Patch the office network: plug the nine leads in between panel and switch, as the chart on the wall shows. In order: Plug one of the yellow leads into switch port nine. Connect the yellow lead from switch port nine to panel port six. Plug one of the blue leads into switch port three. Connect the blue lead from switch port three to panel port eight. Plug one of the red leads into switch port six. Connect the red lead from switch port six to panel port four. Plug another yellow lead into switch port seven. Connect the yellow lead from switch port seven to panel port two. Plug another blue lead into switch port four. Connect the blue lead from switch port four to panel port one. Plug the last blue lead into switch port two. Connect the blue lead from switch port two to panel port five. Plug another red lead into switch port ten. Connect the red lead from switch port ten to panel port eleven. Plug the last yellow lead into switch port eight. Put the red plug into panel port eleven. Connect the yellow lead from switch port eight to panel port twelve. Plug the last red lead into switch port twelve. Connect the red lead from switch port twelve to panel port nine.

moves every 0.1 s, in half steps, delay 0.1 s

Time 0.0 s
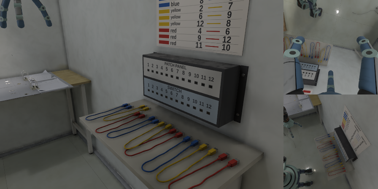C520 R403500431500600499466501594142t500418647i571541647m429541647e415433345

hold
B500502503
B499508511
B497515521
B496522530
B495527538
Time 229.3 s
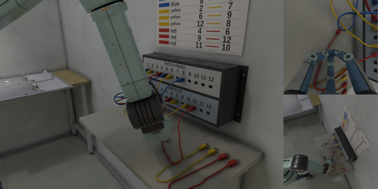C520 R514594402521570568593464508000t500493647i507504647m493504647e467469355

hold
R501502502m506496497
R503512513
R506522524498500499500
R508524523
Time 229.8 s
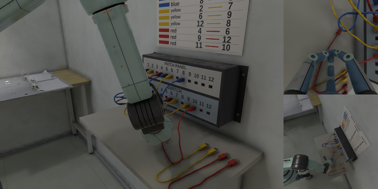C520 R514596404521570568593464508000t500493647i507504647m493504647e467470356

R506522518
R503520511
R503516505i494497497m506497497
R501510502
R500504500499500502500t500510495i488492492m512493492
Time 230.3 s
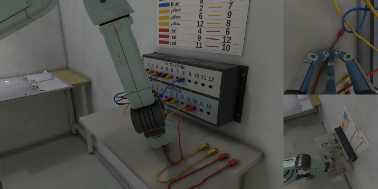C520 R515600407521571568593464509000t500494647i506505648m494505647e470475359

Rt500521488i475484480m525484480
Rt500530478i464478464m535478465
Ri464478464m535479465
Rt500524483i470481473m529482473
R500504500t500519487i475484479m524484480
Rt500516490i479486484m521486484
Rt500514492i481488486m518488487
R494504492500504500500t500512493i483489488m516489488
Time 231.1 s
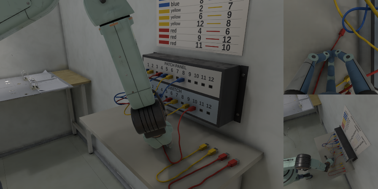C520 R515601407520571568593465509000t500496646i505505647m495505647e470476359

R483504479500508500500t500511494i484490489m515490490
R477504469498508499500i485490490m514490490
R474504466498508499500t500510495i486490491m514490491
R474504466500508500500m513490491
R475504469499508502500t500509495i487491491
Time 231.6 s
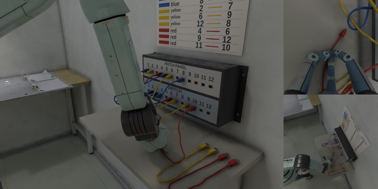C520 R511601402525571566593464503000t500496646i506505647m494505647e469473357

R475504469499506502500m512491492
R475504469500504500500
R474504466
R476504467498502501500
R481504477t500506496i490492493m509492493
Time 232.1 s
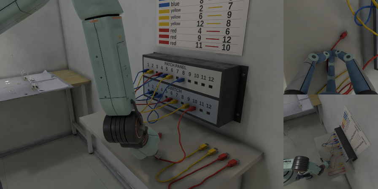C520 R505601393528570566593464499000t500496646i506505647m494506647e469471353

Rt500498499i498497497m502497497
Rt500491500i505501499m494501499
Rt500489501i506502499m493502500
R499502498t500488502m492502501
Rt500488503m492502501
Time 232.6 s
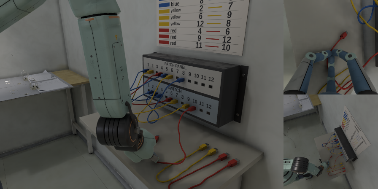C520 R503601391528571565593464498003t500493644i509506646m492506645e469471352

Rt500488503m492501501
Rt500489504
Rm493500502
Rt500497502i497498498m500498500
Rt500501500i492495496m505496498
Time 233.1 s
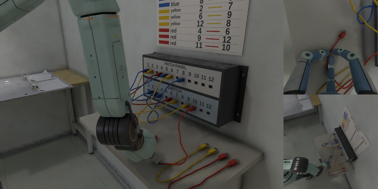C520 R503600390528571565593464498012t500488644i512507646m488508645e468470352

Rt500504499i490494495m509494496
hold
Rt500502500
Rt500493504i507504504m494504504
R500496500t500488505i510506504m491505504
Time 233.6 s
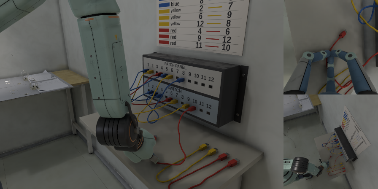C520 R503601390528571565594465498000t500491643i506503643m493504643e469471352

R499480498t500486505
R497464497t500487504m494503501
R498450508502498501500t500495501
R502446523t500502499i501501500
R507472545502496499500
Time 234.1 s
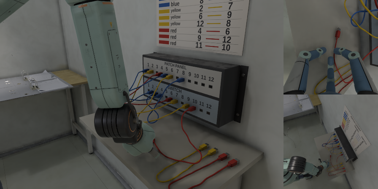C520 R502594391528571565594465499023t500477648i516509647m484509647e464464351

R509504562505496497500t500504499
R509516554504496499500
R507512537
R502504517502500499500
hold
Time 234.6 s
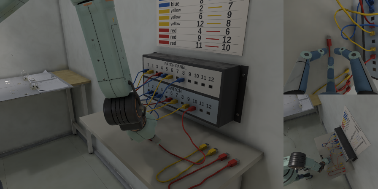C520 R504592403526569568593464501021t500482647i516509647m484509647e463465358

R500500500
hold
hold
hold
hold
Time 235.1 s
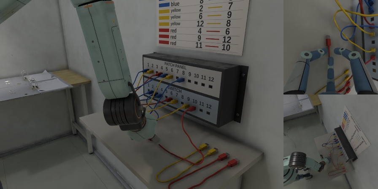C520 R504592404527568568593463500021t500482647i516509647m484509647e463466358

R503504505504486501500
R505508512508472500500
R508512517512458501500
R507514520512448501500
R507514522508440500500
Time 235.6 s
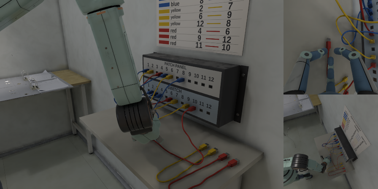C520 R505593407513564576592463516021t500482647i516509647m484509647e468471356

R507514522502436499500
R507514522497436497500
R507512520493440494500
R506510518489450493500
R502512515489462493500
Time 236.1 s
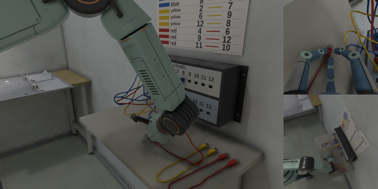C520 R506597413470563571568462563021t500482647i516509647m484509647e475486358

R499516510493476496500
R498520508497490497500t500506500i495497500m504498500
Rt500505500
R499510502500500500500t500498501m499500501
Ri495497500m498499500
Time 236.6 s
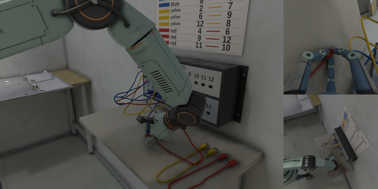C520 R506600415459568560553463577014t500487646i513508647m486510647e476491362

Ri495497500
Ri495497499
Ri494497499
Rt500499501i496497498m502496499
Rt500503499i491495495m506493497
R499508502t500503499m506494497
hold
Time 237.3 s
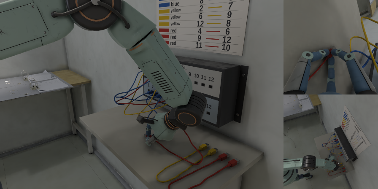C520 R506600415459568561552464577010t500487645i509505648m487510646e476492362

R496502499t500503499i490495494m506495497
R493494496t500504498i489494493m507494496
R486480492t500505498m508494496
R477466486t500506497i494496496m509494495
R476456481t500505498i499499500m507495496
R476456481i500499501m507494496
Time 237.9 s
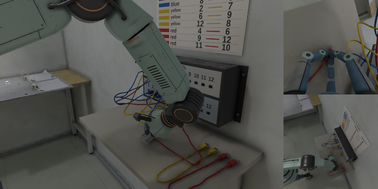C520 R503596413459568561553463577006t500487645i503502644m487509646e474486362

R483464487
R489474493t500506497i500499500
R495486497
hold
hold
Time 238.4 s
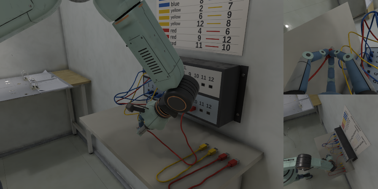C520 R498587410459568561553463577006t500486646i504502645m488509646e470477360

Rm506493496
R500498500500502500500
R507492498504514501500
R516482494508528502500
R523470492510542503500m506492496
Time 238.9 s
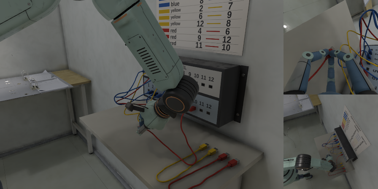C520 R500586410463567565558462572006t500487646i504502645m487509646e470476359

R527464491512554501500
R532458490510560501500
R534456490510560501500
R535454493508560500500
R537452491507560498500
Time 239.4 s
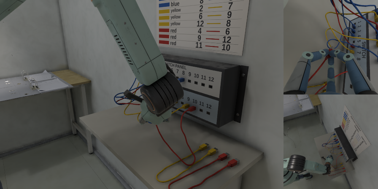C520 R509575408501560580586458530006t500486646i504502645m487508646e464465353

R541448492507562498500
R544448491505562497500
R544444491504560499500t499508496m507491495
R545442493506560500500t499509495i499499499m508490494
R549444494508558500500t499510495i498498499m510489493
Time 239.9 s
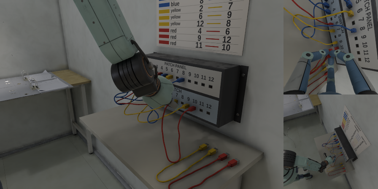C520 R522561405546556569587457477006t500487646i504502645m487508646e451451353

R550448497510554501500t499510495
R556458508510542501500t499510495
R557474521508528502500t499510495
R551490526504516501500
R540500523
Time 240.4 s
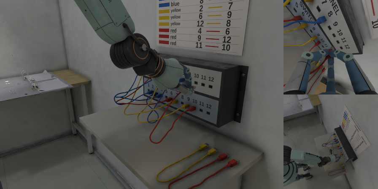C520 R537550407568553551572462443006t500487645i504502645m487508646e444447357

R519502513t499508496i500499500m508490494
R507500506t499506497m506492495
Rt499506497
Rt499507497
hold
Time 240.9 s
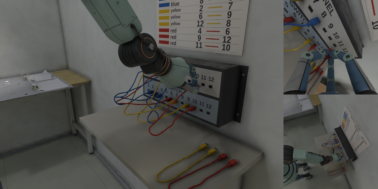C520 R541551409569552550572461442006t500486645i504501645m487508646e447449359

R505498503498500499500
R512496509494498498500
R514498510492496498500
R509500506
R505500503
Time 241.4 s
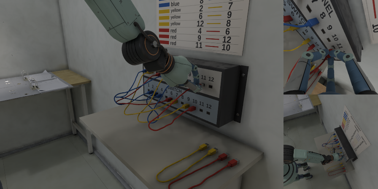C520 R543550411569553549572458445006t500486646i504501645m487508646e447450360

R507500504
R507500506
R509500506
R509498506
R511500507t499508496m508492496
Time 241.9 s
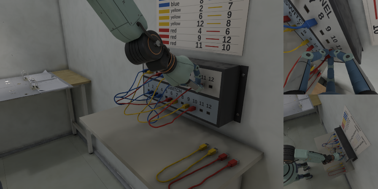C520 R544550412569553549572459445006t500486646i504501645m487508645e448451361

R511500507t499509495i499499499m509491494
Rt499510495i498498499m510490494
Rt499510495
Rt499509495
Rt499508496i499499499m509492494
R502500501t500504499m504496498
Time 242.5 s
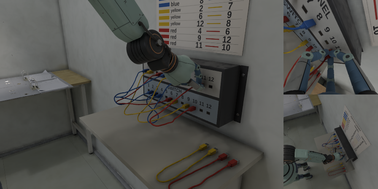C520 R545550413569554549572459445006t500487645i503501645m486507645e448451361

R498502499t500499500i501500500m499500500
R489504493506500493500t500498500i502501500m498501500
R477506484512500485500t500496500i504502500m497502500
R480506482510500486500
R490502491504500493500t500499500m499500500
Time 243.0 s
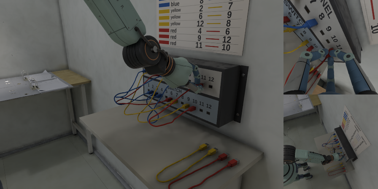C520 R543551411571548552570457443010t500484646i505502645m485509645e449451361

Ri509506501m501500500
Rt500501501i504504502m500500501
Rt500503501i499500502m502499501
Rt500503501i498500502m503499501
Rt500505500i496498500m504498500
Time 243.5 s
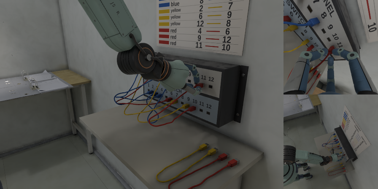C520 R542551410573544552569456442016t500483647i512506646m484509646e449451360

Rt500505500i495497500m504498500
Rt500505500i495497500m504497500
Rt500505500i495497500m504498500
Rt500506500m504497500
Rt500501500m505497500
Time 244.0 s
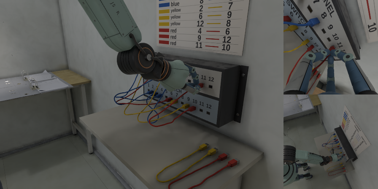C520 R542551410573544552569456442004t500490647i505503647m489506647e449451360

Rt500509495i489493493m510494494
R502500501t500520488i476486482m523487484
Rt500529481i467481469m532481471
Rt500529480i467481468m532481471
R505500503t500527481
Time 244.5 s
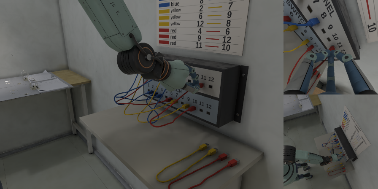C520 R542551410573544552569456442000t500493647i503503647m492505646e449451360

R509500506i468480468
R514498510t500527480i467479466m533482469
R519498513t500528479i467479465m534482468
R521498516i466478464m535481467
R521498516t500529478i466478463m535481466
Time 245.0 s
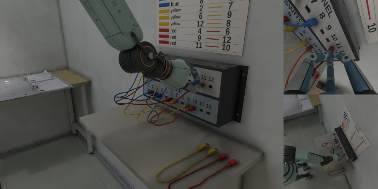C520 R543550411572545552569456442000t500494646i501503646m491504646e449452361

R522498518
Rt500529479i466478464m535481467
R513500512t500524483i472481471m531484473
R501502502503500497500t500509493i489491488m516492489
R498502499t500495500i508502499m499502499
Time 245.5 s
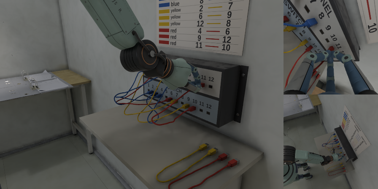C520 R543550411572546552569456442000t500493646i501503646m491504646e449452361

R498502501t500491501i512505501m495505501
Rt500490502m494505501
Rt500494501
Rt500498500
Rm499500500
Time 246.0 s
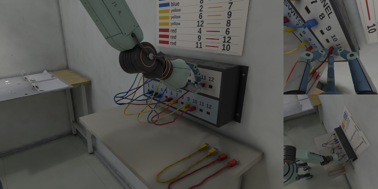C520 R543550411573544553569456442015t500484647i513507647m487508647e449452361

hold
R499500498
hold
hold
R483490487t500502500i497498500m502499500
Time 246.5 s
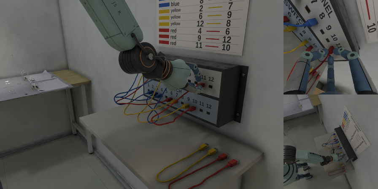C520 R543550411573544553569456442016t500484646i514508647m486508647e449452361

R468482471t500505500i496497500m504497500
R482496450498504501500m504497500
R507522434495508505500t500501500i497499499m502499500
R531552436494508509500t500506497i491495495m508496496
R545572446494508509500t500501500i498499499m501500500
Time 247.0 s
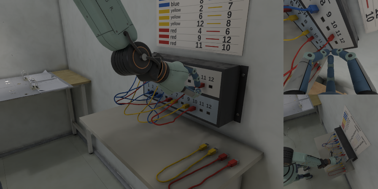C520 R541552398573547549567456441008t500488646i510505647m489506647e447449357

R551582454492508508500t500505498i494497497m506497497
R548582457492508508500t500507497i491495495m509495495
R546586458494506509500t500499501i503501501m499500501
R538588465494504509500
R516590479491500510500i503502502
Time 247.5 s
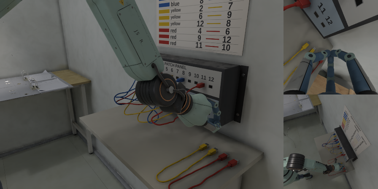C520 R554575386572556541568458439001t500491646i507504645m492504645e463463354

R488584499491496512500t500493501i507504501m494504501
R457556524493492513500t500492500i507505500m493505500
R436528541495488513500
R440510538497490512500
R460506525498492508500
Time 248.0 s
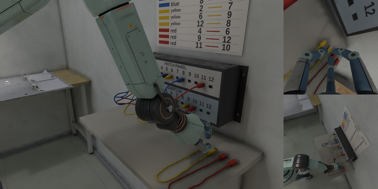C520 R545591390562566541576462447018t500482647i515509646m485509646e468472357

R482502514
R495500505
hold
hold
R514514510
R526528517
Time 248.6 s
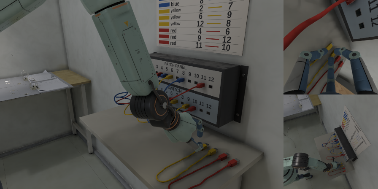C520 R541592393560568543578463449020t500482646i515509646m484509646e466470359

R528532520499498502500
R521528516
R513524507
R507520504
R504512501
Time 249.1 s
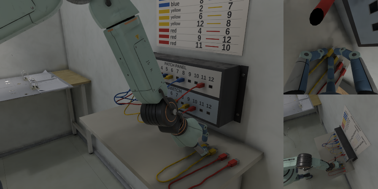C520 R547599397559569543579464450020t500482646i515509646m484509646e471478361

hold
Rt500503501i497498500m503497500
hold
Rm503497500
Rt500497501i497498501m499500500
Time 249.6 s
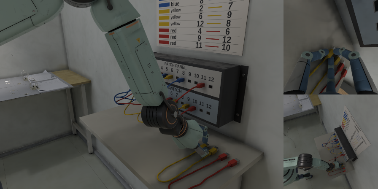C520 R547600397559568543579464450015t500486646i514508646m486509647e471479361

Ri497498501
Ri496498500
Ri495497500
Ri495497500m499499500
Ri495497500
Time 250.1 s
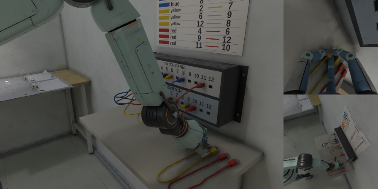C520 R547600397559568543579464450013t500486646i509506647m486510647e471479361

Ri495497500
Rt500501500i497498498m502498499
Rt500505498i492495494m507495496
Ri492495494
R498500499m507495497
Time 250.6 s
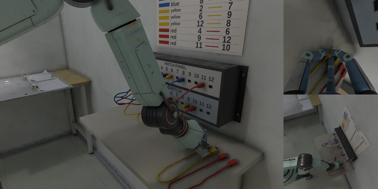C520 R547600397559568543578464450010t500486646i507504647m486509646e471480361

R495492497t500505498i491495495m507495497
R489478493t500506497i491495495m508494496
R486464490t500507497i491495495m509494495
R486456490t500506497i494497496m508495496
R486456490
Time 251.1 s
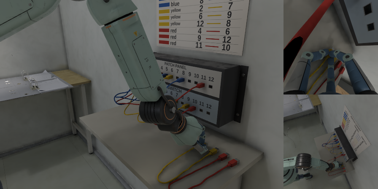C520 R545596396559568543579464450005t500486646i503501645m487508646e469475360

R489464493
R495474497
R497488497
hold
R500500500
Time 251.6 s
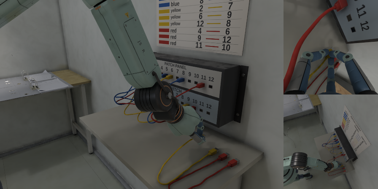C520 R543587394559568543579464450005t500486646i502501644m487509646e465468358

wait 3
R499500502
R501500502
hold
R500500500
hold
hold
R500520485
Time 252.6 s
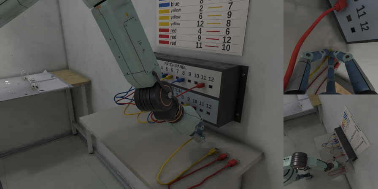C520 R543587394559568543579464450005t500486646i502501644m487509646e465468359

R499538465
R492532436
R479514414
R449496416
R421486438
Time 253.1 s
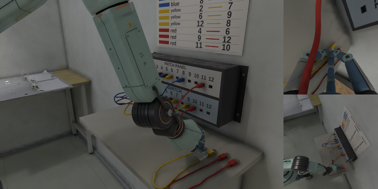C520 R541593381559568543579464450005t500486646i502501644m487509646e468470352

R405480461m508493496
R400476478t500507497i493496496m509493495
R394472503499498502500t500508496i492495495m511493494
R395458522t500509496i491495494
R412458551504494499500m511493494
